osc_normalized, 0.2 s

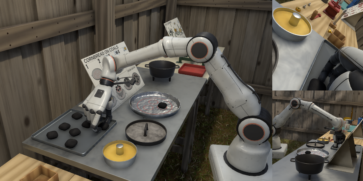R 672 -83 4, 1 -2 -100, 34 94 -1, 22, tips 23 35 155, 24 95 156, 9 61 97, -14 57 87, -30 57 79. Base. Camera 437 864 638, 8 -91 -42, -99 -10 2

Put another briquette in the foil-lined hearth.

[0.001, 0.004, 0.008, 0.000, 0.000, 0.000, 0.89, 0.000, 0.000, 0.000, 0.000, 0.000, 0.000, 0.000, 0.003, -0.015, 0.003, 0.006, -0.016, -0.005, 0.006, -0.014, 0.000, 0.000, 0.000]
